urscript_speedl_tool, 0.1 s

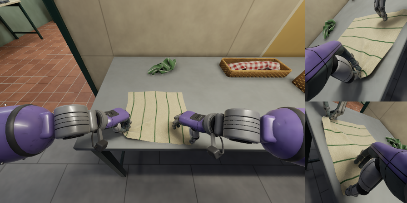R 122 432 213, -2 100 2, -63 -3 77, 64, tips 14 6 125, 22 87 127, 4 83 126, -13 84 122. L -114 431 226, 1 100 2, -57 2 -82, 0, tips 16 -44 122, 22 -57 126, 4 -54 124, -12 -51 122. Base. Head 0 49. Camera 461, 0 75 66, 100 0 0

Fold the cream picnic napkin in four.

speedl(in_tool([0.003, 0.003, 0.004, 0.02, 0.01, 0.06]), a=5) # right
rq_move(70) # right
set_thumb([0.000, 0.000, 0.000]) # right
set_index([0.000, 0.000, 0.000]) # right
set_middle([0.000, 0.000, 0.000]) # right
set_ring([0.000, 0.000, 0.000]) # right
speedl(in_tool([0.000, 0.000, 0.000, 0.00, 0.00, 0.00]), a=5) # left
rq_move(255) # left
set_thumb([0.000, 0.000, 0.000]) # left
set_index([0.000, 0.000, 0.000]) # left
set_middle([0.000, 0.000, 0.000]) # left
set_ring([0.000, 0.000, 0.000]) # left
set_base([0.000, 0.000, 0.00])
set_head([0.00, 0.00])
